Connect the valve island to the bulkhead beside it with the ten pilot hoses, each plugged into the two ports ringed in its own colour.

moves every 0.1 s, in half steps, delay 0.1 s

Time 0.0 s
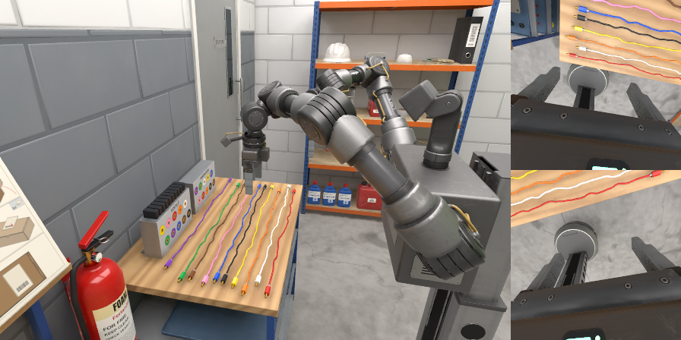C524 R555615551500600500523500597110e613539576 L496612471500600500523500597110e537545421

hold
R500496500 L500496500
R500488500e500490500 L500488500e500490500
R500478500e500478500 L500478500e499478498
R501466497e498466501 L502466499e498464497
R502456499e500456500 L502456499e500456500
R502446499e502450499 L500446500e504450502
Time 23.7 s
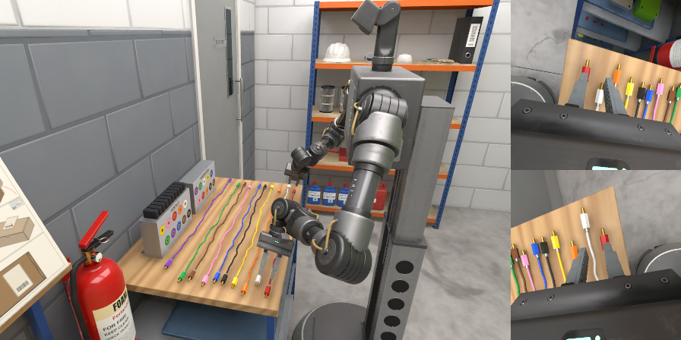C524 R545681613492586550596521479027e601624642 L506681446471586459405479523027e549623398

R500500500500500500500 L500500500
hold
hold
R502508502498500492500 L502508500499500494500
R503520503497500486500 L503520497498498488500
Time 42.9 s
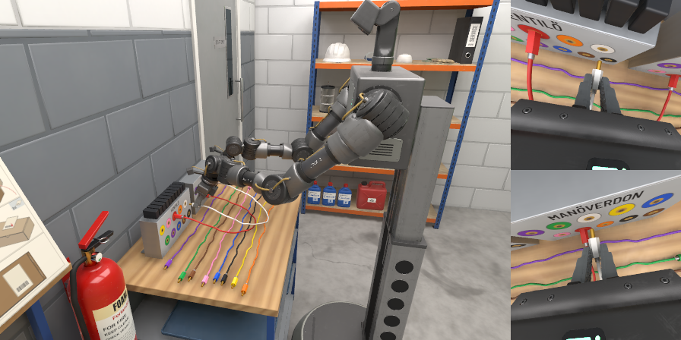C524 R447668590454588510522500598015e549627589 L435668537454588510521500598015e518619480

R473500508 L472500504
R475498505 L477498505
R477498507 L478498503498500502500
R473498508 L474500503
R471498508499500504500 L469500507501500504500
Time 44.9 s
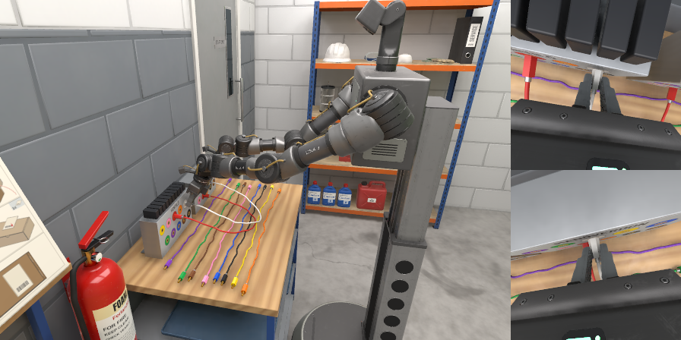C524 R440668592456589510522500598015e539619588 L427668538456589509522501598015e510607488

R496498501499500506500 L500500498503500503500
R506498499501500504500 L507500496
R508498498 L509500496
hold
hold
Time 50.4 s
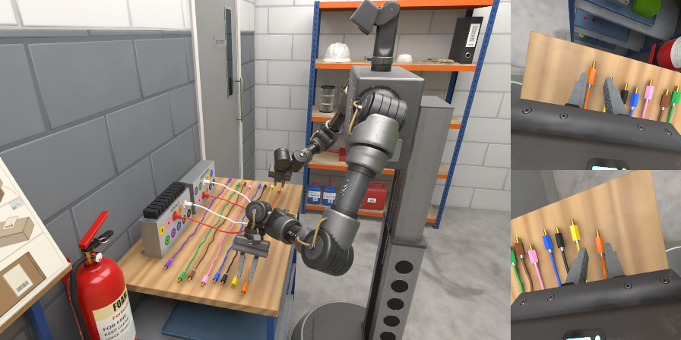C524 R527685616502588548597511477027e585627634 L489685447480588456403489522027e543629410

R503534503496502482500 L502536498496500482500
R502532502498500490500 L502532498498500490500
R500528502499500496500 L502528498
R500518502 L502518500
hold
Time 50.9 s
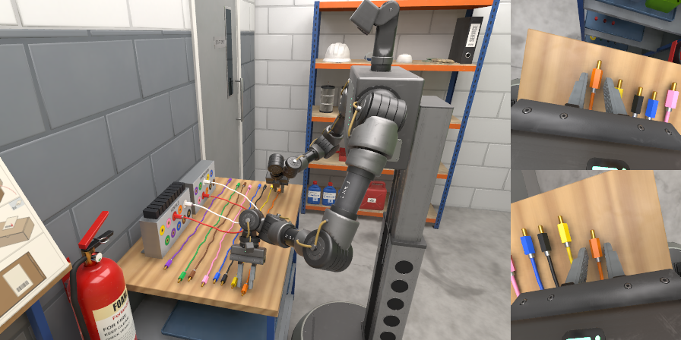C524 R527693617512589545597499475027e585633625 L489693446490588454402501522027e545634418

hold
hold
R500500500500500500473 L500500500500500500473
hold
hold
hold
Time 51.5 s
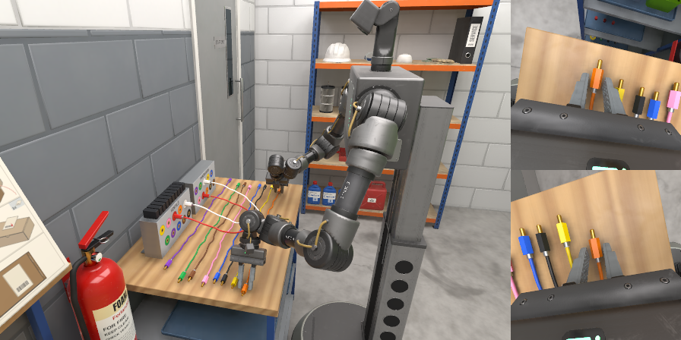C524 R527694617512589545597499476018e586634624 L489694446490588454403500522018e545634418

hold
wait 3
R498486498503494505500 L498486502500506502500
R495470495504488511500 L497470507501512506500
R488452492506480517500 L496452511502520510500
R483442489506474519500 L494442518500526510500
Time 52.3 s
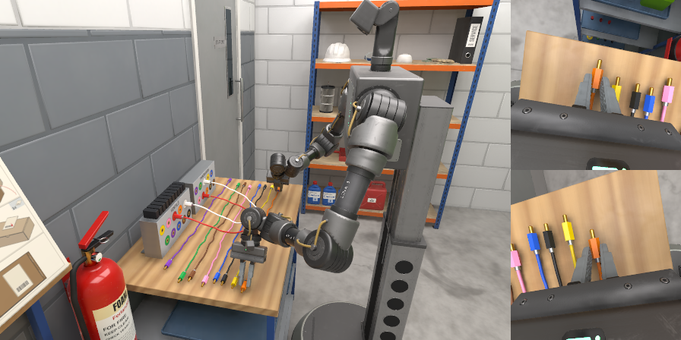C524 R527690616505588547598504481015e585632627 L489690447485588455404498527015e545633416

R470442486505468515500 L482442530500532508500
R456452485504464509500 L471450545499534506500
R441464484503462503500 L460464560500536502500
R433472482502460500500 L451472570500538500500
R428476478502460498500 L446478575500540498500
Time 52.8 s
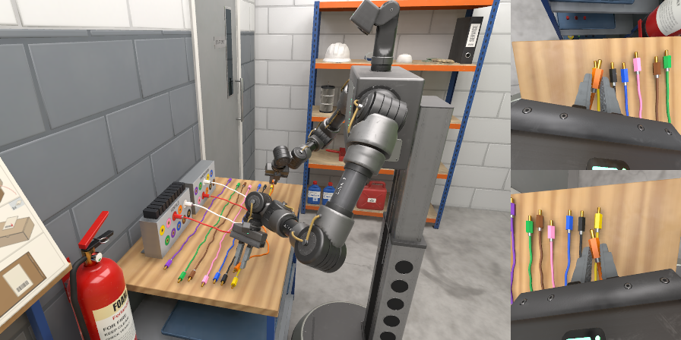C524 R517678613483586549599514509015e582625636 L483678457469587462415493552015e539628412

R426480481501460496500 L446480575498540498500
R426480481501462496500 L447480577498538498500
R426480481501460496500 L447480577498538498500
R426480481503460495500 L447480577500538498500
R426482479503460495500 L447480577500540498500
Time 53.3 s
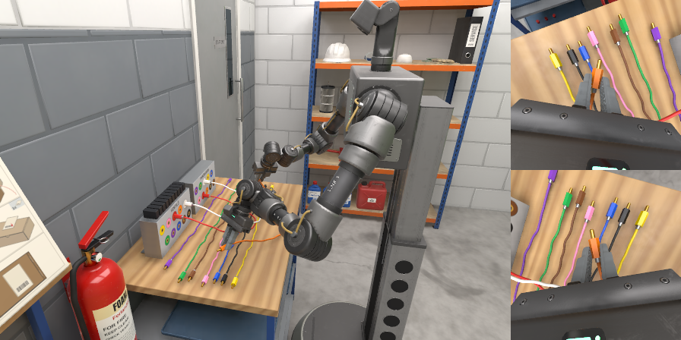C524 R499673608472586542591510541015e578629628 L470674475460587472437496577015e533631425

R428482478503462495500 L447480577500540498500
R428480478501462496500 L449480576498538500500
R428480478501460496500 L449480576498538500500
R428480478502460498500 L449480576498538498500
R428480478503460497500 L449480576500538498500
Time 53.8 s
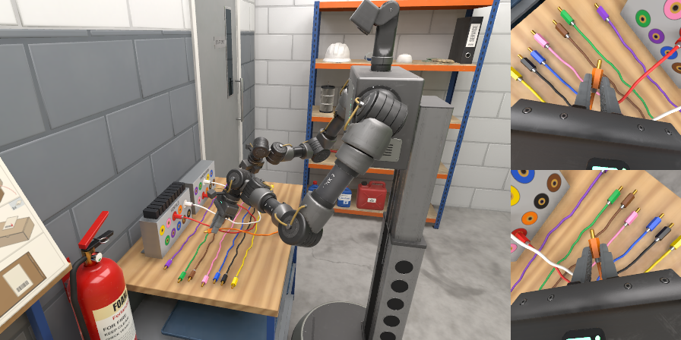C524 R481669603463587532573505569015e572634614 L457669494454587485465498594015e530633442

R428480480503460497500 L451480578500538498500
R428480480503460495500 L451480576498540500500
R430482478501462496500 L449480576498540500500
R430486478501462496500 L448482574498538498500
R432496480502464498500 L450486572500536498500
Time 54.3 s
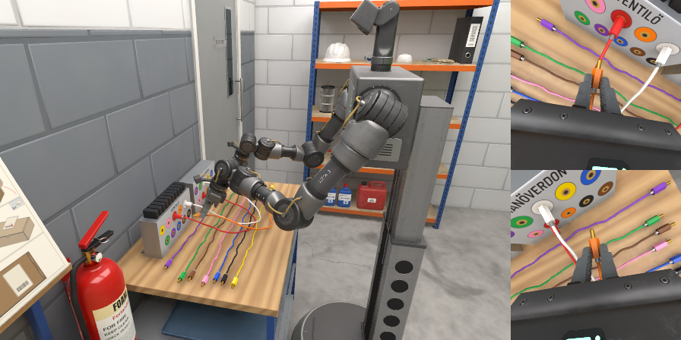C524 R463664598457588521546502589015e563635598 L444664513452588499497500600015e527631460

R442520486502468498500 L459496558500532500500
R455546491502474500500 L469506539500524500500
R471566496500482500500 L477514519500516500500
R482574500500488500500 L482516510500510500500
R486570503500494500500 L487520505500508500500
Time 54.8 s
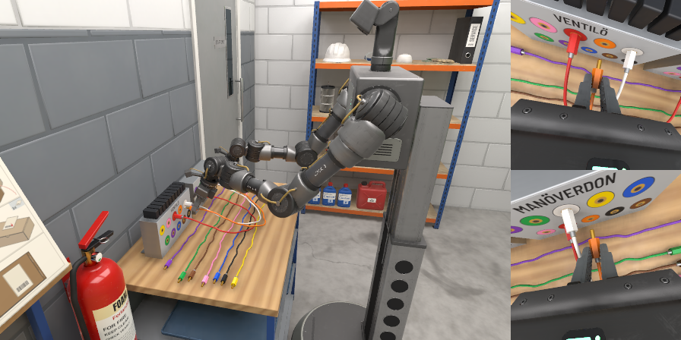C524 R452673595455589511525500597015e554631590 L436665524454588508518500598015e523626472

R488560502500494500500 L488518502500506500500
R494538501
hold
L500500500
hold
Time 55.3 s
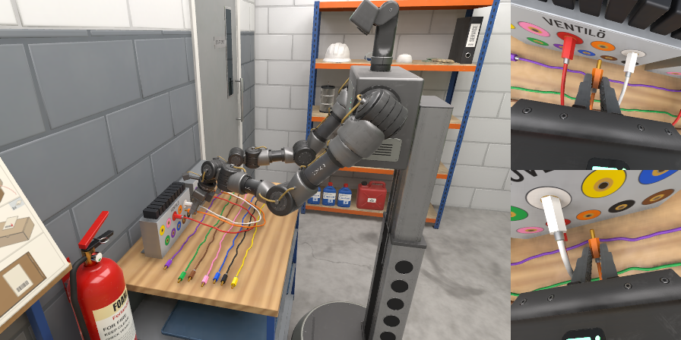C524 R450684596455589510522500598015e552630589 L434668524454588510522500598015e522625473

hold
hold
hold
R494500501 L496498501
R484500503 L486498503
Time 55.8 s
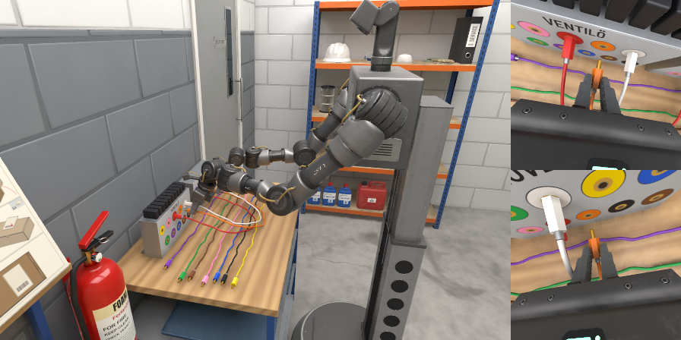C524 R450684596455589510522500598015e552630589 L434668524454588510522500598015e522625473

R475500505 L475498505
R469500509 L469500507
R471500508 L469500507
R475498505 L475500505
R478498505500502502500 L478498505
